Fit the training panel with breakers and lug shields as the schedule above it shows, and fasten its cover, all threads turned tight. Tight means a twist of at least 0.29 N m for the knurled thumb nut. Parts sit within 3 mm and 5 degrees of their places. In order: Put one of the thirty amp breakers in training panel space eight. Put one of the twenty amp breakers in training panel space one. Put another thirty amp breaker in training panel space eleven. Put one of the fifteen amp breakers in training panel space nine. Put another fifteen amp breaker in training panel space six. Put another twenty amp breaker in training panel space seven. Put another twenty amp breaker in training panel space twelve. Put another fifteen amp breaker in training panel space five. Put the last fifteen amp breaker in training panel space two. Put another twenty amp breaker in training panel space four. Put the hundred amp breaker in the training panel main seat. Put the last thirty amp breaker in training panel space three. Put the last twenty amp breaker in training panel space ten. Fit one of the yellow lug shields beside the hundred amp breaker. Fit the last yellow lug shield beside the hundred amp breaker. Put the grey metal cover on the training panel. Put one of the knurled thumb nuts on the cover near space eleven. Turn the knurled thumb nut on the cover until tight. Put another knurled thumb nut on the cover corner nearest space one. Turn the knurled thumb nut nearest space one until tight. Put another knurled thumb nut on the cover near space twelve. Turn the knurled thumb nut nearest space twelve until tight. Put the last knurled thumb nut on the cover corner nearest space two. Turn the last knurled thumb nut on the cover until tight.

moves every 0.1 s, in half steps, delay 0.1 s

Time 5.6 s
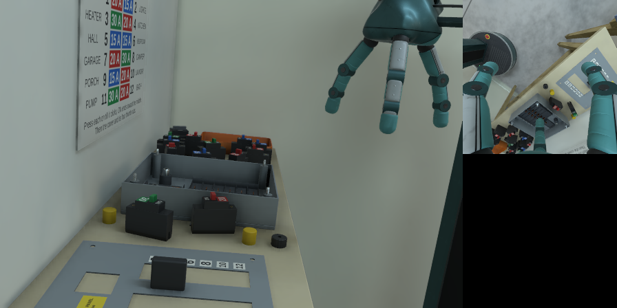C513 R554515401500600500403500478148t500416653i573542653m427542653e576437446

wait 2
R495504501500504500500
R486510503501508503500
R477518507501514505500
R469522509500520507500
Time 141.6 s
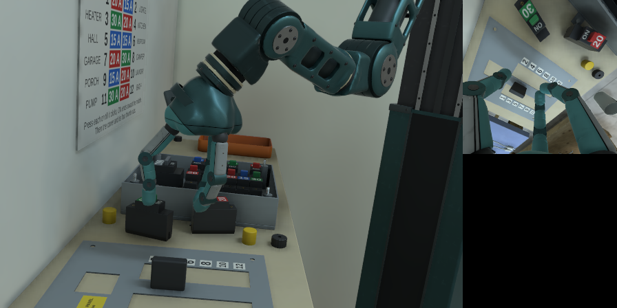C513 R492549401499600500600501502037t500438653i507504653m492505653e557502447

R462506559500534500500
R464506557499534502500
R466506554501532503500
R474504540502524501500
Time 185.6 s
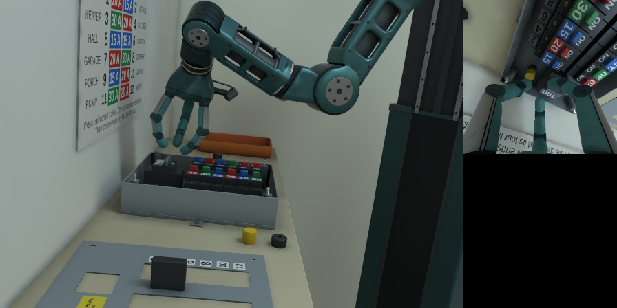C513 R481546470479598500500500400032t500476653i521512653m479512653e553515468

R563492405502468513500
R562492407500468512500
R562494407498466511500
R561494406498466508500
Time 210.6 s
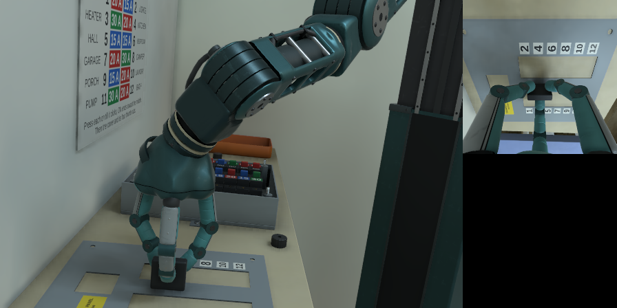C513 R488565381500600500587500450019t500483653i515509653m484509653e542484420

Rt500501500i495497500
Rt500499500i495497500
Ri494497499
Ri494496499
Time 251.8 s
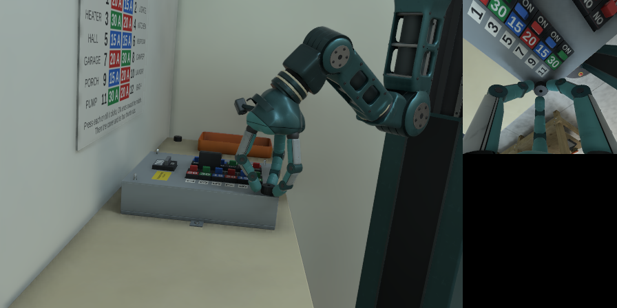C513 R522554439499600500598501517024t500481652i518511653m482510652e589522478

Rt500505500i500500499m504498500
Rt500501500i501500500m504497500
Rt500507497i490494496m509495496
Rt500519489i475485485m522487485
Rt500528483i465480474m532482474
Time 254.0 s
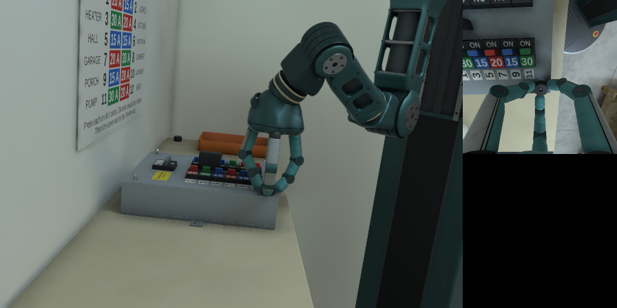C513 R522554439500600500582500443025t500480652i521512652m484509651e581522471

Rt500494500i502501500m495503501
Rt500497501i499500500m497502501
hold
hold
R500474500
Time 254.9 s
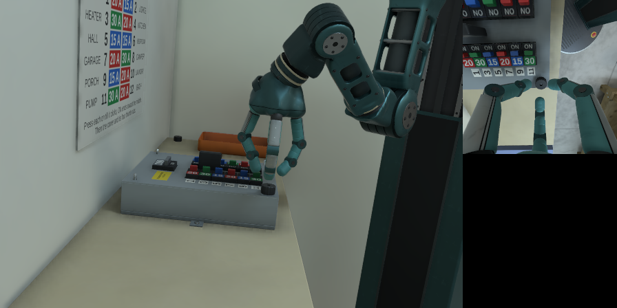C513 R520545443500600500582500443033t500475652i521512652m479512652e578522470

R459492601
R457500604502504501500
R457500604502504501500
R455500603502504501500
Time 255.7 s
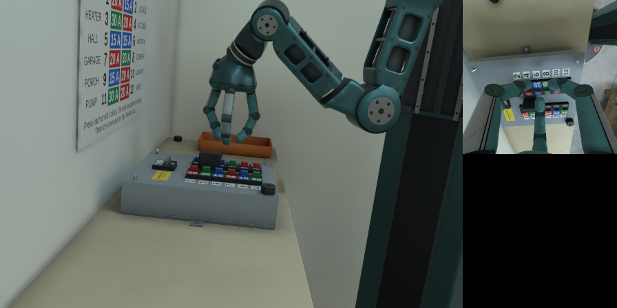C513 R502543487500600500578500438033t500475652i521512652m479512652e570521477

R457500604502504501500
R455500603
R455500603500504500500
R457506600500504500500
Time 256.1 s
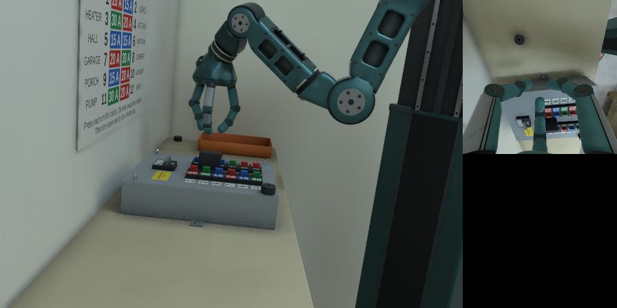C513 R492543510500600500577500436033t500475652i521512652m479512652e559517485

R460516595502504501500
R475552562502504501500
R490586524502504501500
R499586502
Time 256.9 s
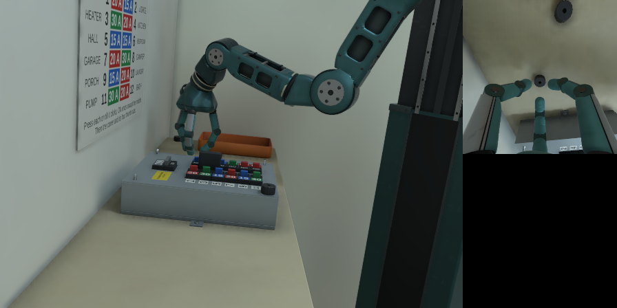C513 R485562527500600500574500433033t500475652i521512652m479512652e558516489

hold
hold
hold
hold
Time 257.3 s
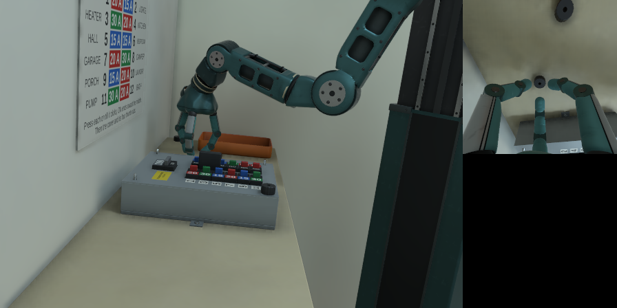C513 R485562527500600500574500433033t500475652i521512652m479512652e558516489

R498500499
hold
hold
hold
R501514498
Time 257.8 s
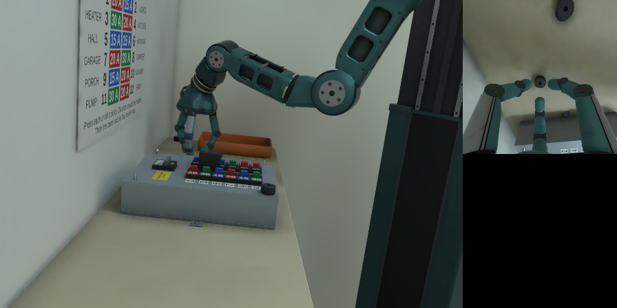C513 R485562526500600500574500433033t500475652i521512652m479512652e558516489

R500528500501500498500
R500534500
R500528500
R500518500
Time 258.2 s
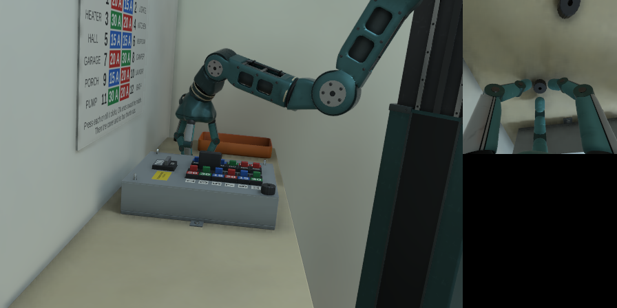C513 R485568526500600500574500433033t500475652i521512652m479512652e558517488

R500506500
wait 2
Rt500503500i498499500m502499500
Rt500508500i493496500m504498500
Rt500505500i496498500
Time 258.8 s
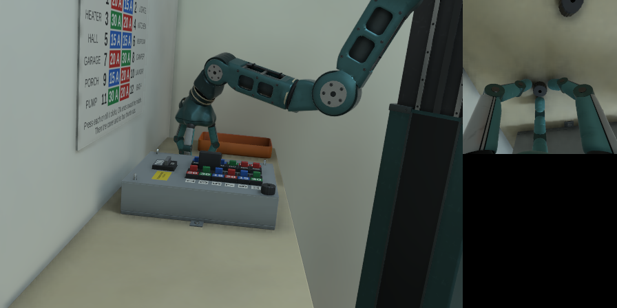C513 R485569526500600500574500433030t500477652i521512652m480512652e558517488

Rt500505500i496497500m504497500
Rt500505500i495497500m504497500
Rt500501500i499500500m502499500
Rt500505497i493496496m506496496
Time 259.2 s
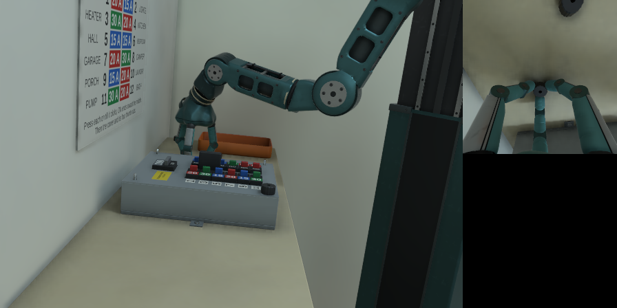C513 R485569526500600500574500433021t500482653i517510653m484510653e558517488

Rt500509495i487493493m512493493
R500496500t500513493i483490490m516491490
R500474500m515492492
R500446500
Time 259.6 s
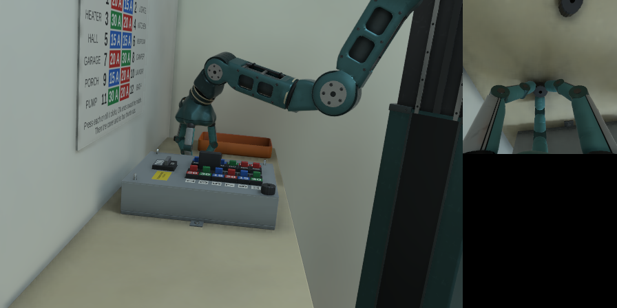C513 R485567526500600500574500433018t500483652i516509652m485509651e558517488

R500418500t500511495
R499400497
R495400481
R490416459
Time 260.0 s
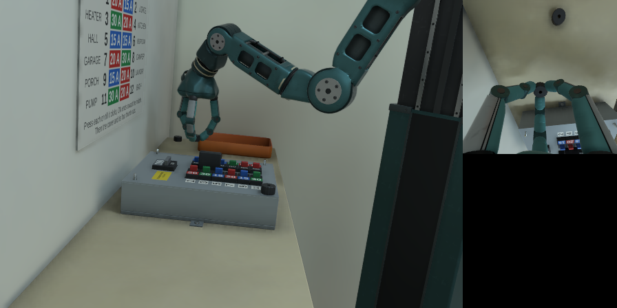C513 R485547525500600500574501433018t500483652i516509652m485509651e554515490

R483454427
R477486402500498500500
R472500390
R472502390
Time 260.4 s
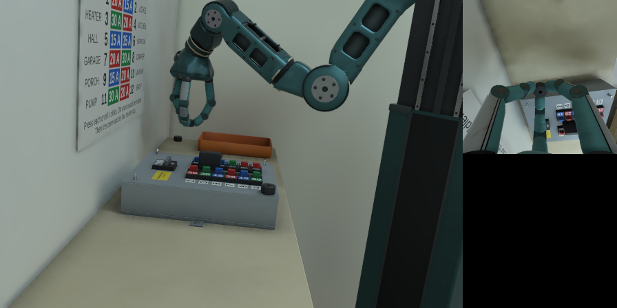C513 R480541506500600501575501433018t500483652i516509652m485509651e551514483

R474502391
R475502390498498499500
R474502391
R474502391
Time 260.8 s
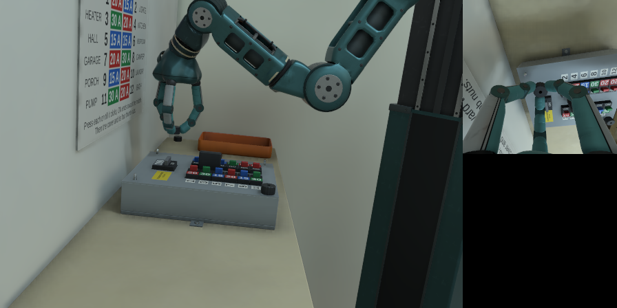C513 R474542482500600500575500434018t500483652i516509652m485509651e547513474

R472502390
R474500391500498500500
R474500391
R475504394
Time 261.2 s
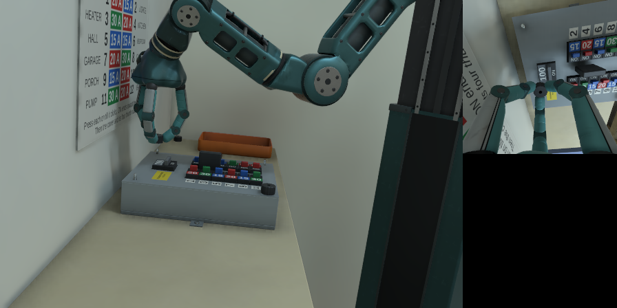C513 R468542458500600501576500435018t500483652i516509652m485509651e541508463

R477512405
R482524422
R490534454
R497536486
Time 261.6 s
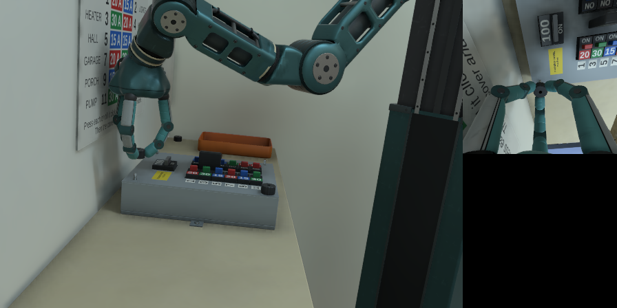C513 R465547442500600501576500435018t500483652i516509652m485509651e537503455

R499524502497498501500i483490490m514493493
R501512503
hold
hold
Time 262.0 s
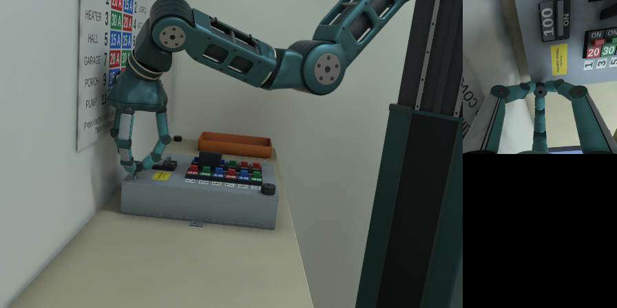C513 R465551442500600500576500435018t500483652i516509652m485509651e538504456

hold
R499502502501500498500
R500504504
R500506504501500498500
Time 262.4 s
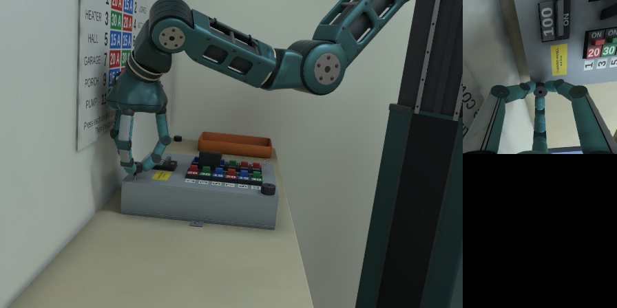C513 R464551442501600500576499435018t500483652i516509652m485509651e537504456

R499512502m514493493
R498514499m514493493
R501514498502508501500i484490490m514493493
R502508501500544500500i484490490m514493493
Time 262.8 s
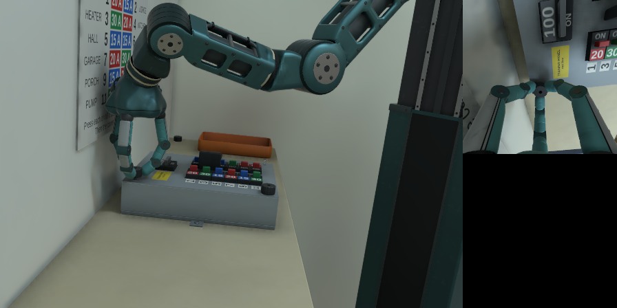C513 R465554442501600501575500434018t500483652i516509652m485509652e537504455

R500502500500582500500i484490490m514493493
R500502500500602500500m515493493
R502500501500598500500m514493493
R502500501501560498500i484490491m514493493
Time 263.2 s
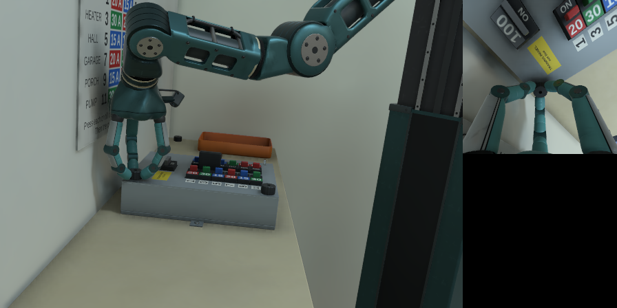C513 R465554442501600499518499402018t500483652i516509652m485509652e528494451

R502500501501522498500m515493493
Rm515493493
R502500501500500500500m515493493
Rt500508496i488492493m511495494
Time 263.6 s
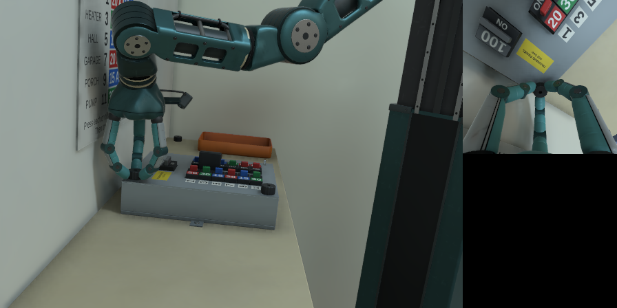C513 R465554442501600500508500400018t500483652i516509652m485509652e526492451

Rt500503499i496497498m504498498
Rt500499500i501500500m499500500
Rt500499500
Rt500498500i501501500m499501500
Rt500498500i502501500m498501500
Rt500495500i504502500m496502500
Rm496502500
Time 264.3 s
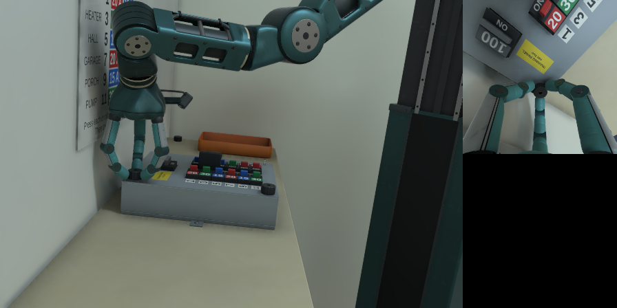C513 R465554443502600500508500400025t500480652i518510652m482510652e526492451

Rt500496500
hold
hold
hold
R499500497502458508500
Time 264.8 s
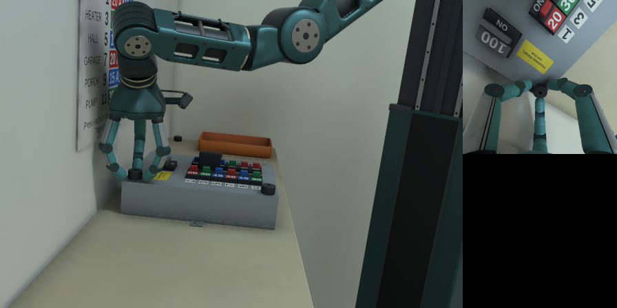C513 R465554443502600500508500400033t500475652i521512652m478512652e526492451

R504500498502422515500i501500500
R533500499503438514500
R555498498
R525500508501496503500
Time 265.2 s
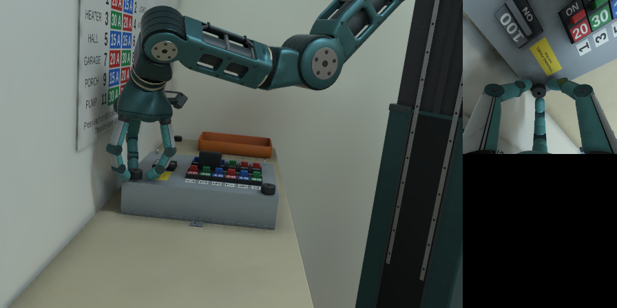C513 R469554442493600501545504411033t500475652i521512652m478512652e541506454

R476502525
R447502534
R441500537
R460500504m506497498
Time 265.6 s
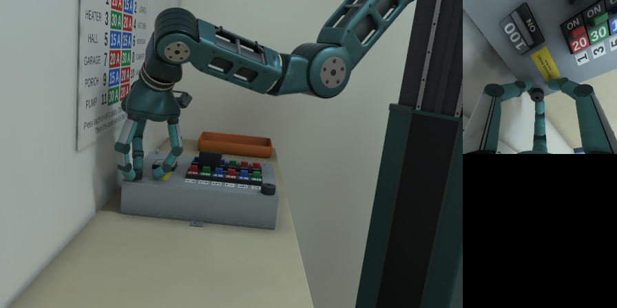C513 R464554446493600501546504411036t500475652i522512652m475515653e536503456

R485498463m503498499
R497498438m501499500
R500498426
R513502454i493496498
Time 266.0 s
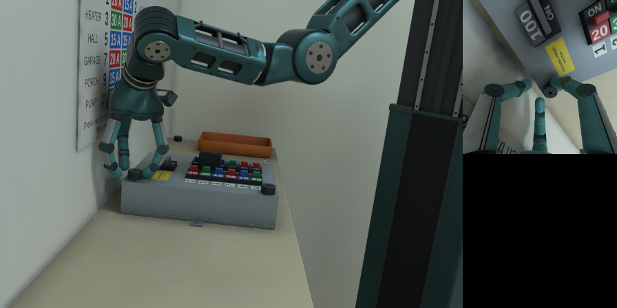C513 R461553440493600501546504411037t500475652i527516654m479512652e532498450

R538504499
R554502530i499499500
R564502541t500502500
R535502539t500508498
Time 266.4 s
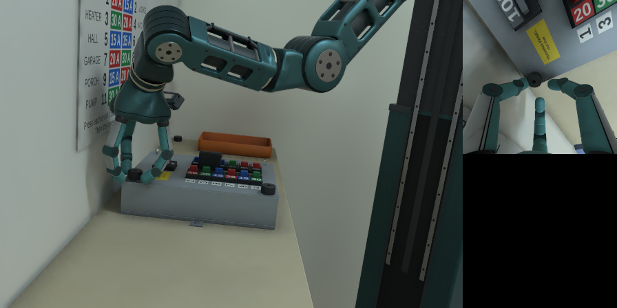C513 R468554440493600501546504411037t500469654i521512652m479512652e541506454

R482496534
R449500530t500501500
R436502534
R455504508t500499500
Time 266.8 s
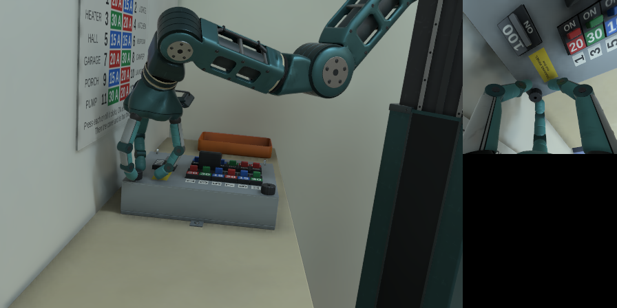C513 R465554446493600501546504411036t500476652i521512652m474515654e536503456

R482500468
R499496439
R502498422
R514502445
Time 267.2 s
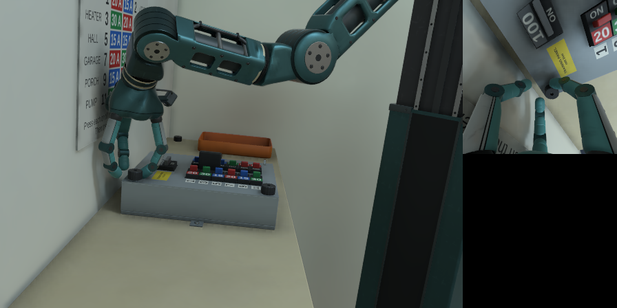C513 R462553441493600500546503411038t500475652i527516654m479512652e532498450

R537506496i496497499
R553502529
R562500544
R537502543t500508498
